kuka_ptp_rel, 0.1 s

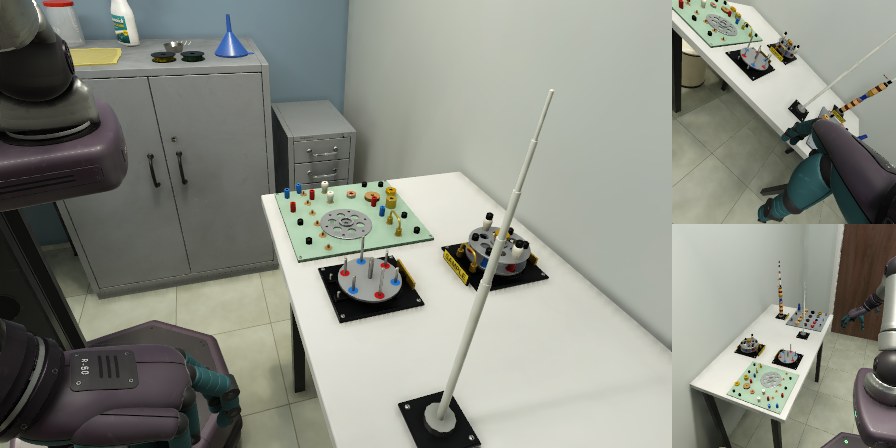R joints 94 51 -3 77 44 65 -120, 117 -531 128, 0 0 -100, 100 0 0, 91, tips 15 -7 124, 23 98 126, 6 101 125, -10 40 66, -21 39 60. Torso joints 662. Base. Camera 151 -760 486, 42 71 -57, 87 -48 4

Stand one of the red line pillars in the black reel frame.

PTP_REL {A1 -0.82, A2 -2.29, A3 0.59, A4 4.41, A5 0.92, A6 -2.56, A7 -0.33}
GRIP(70.5)
SET_thumb({thumb_x 0.1, thumb_y 6.1, thumb_z 0.2})
SET_index({index_x -0.1, index_y -2.9, index_z -0.2})
SET_middle({middle_x 0.0, middle_y -4.4, middle_z 0.0})
